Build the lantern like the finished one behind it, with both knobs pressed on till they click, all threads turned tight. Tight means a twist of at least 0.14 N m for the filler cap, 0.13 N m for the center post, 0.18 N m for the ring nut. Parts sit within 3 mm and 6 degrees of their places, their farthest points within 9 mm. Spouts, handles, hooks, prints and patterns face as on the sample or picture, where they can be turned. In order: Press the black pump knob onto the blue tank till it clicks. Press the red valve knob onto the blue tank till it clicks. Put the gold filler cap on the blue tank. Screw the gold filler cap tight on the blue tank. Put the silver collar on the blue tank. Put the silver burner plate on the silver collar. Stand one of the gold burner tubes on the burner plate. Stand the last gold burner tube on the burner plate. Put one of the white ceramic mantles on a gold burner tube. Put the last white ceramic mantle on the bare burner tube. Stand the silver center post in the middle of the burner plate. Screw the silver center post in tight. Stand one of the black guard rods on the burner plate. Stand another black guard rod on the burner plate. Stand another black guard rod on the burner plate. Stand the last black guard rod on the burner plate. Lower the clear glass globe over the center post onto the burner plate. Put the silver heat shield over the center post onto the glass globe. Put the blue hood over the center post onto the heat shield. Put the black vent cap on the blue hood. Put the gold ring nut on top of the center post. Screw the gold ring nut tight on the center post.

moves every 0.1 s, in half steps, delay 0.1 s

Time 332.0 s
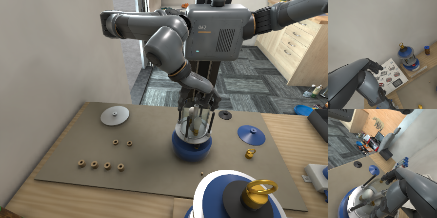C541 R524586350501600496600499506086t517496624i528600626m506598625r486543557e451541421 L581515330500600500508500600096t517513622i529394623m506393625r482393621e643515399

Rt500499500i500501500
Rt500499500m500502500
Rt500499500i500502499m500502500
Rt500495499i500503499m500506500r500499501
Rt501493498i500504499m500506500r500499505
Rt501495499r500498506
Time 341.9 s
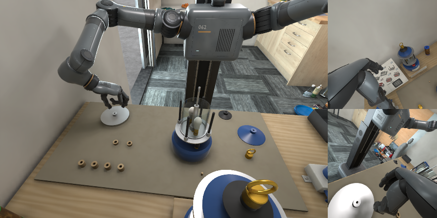C541 R444615389504600500597496525042t517515624i526573625m506574624r487540567e436539459 L581515330500600500508500600096t517513622i529394623m506393625r482393621e643514399

R470526523500498502500i500501500m500501500
R485512514
hold
hold
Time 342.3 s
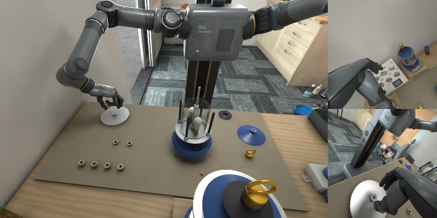C541 R437621394503600501596496526041t517518623i526575625m506575624r487540567e436539460 L581515330500600500508500600096t517513622i529394623m506393625r482393621e643514399

hold
hold
hold
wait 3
R502516500
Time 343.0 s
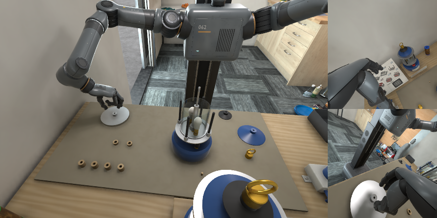C541 R437621394503600501596497526041t517518623i526575625m506575624r487540567e436539460 L581515330500600500508500600096t517513622i529394623m506393625r482393621e643514399

R502532500
R500540500
R500540500t500503500i500497500m500498500
R500534500t500504500i500498500r500500499
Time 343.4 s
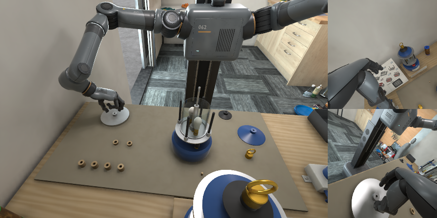C541 R437627394503600501596497526041t517518623i526575625m506575624r487540567e435542458 L581515330500600500508500600096t517513622i529394623m506393625r482393621e643514399

R500524500t500511498i500495499m500495499r500500498
R500514502t500502500i500499500m500499500r500500499e500502492
Rt500499500r500500501e501496494
Rt500496501r500500501
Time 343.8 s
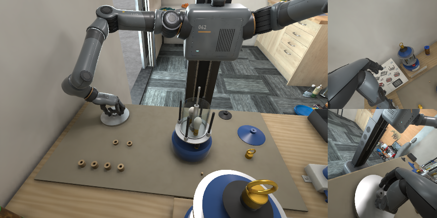C541 R437632394503600501596497526030t517525623i526571624m506571624r487540566e435544457 L581515330500600500508500600096t517513622i529394623m506393625r482393621e643514399

R500502500t500499501i500498500m500498500
Rt500502501i500495500m500496500
Rt500503500m500496500
Rt500503500i500495500m500496500
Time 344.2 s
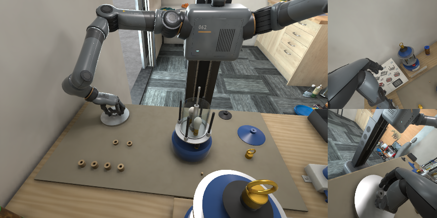C541 R437632394503600501596497526029t517525623i526570625m506570624r487540567e435543457 L581515330500600500508500600096t517513622i529394623m506393625r482393621e643514399

Rt500504500i500495500m500496500
Ri500495500m500496500
Rt500504500i500495500m500496500
Rt500505500i500501500m500496500
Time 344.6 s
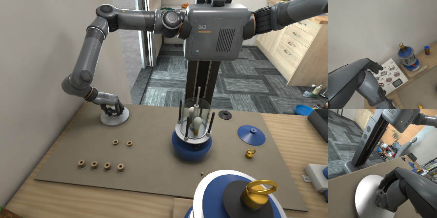C541 R437632394503600501596497526022t517527624i525565625m506566624r487540567e435543457 L581515330500600500508500600096t517513622i529394623m506393625r482393621e643514399

Rt500505500i500501500m500496500
Rt500505500m500496500
Rt500506500m500498500
Rt500502499i500498499m500499499
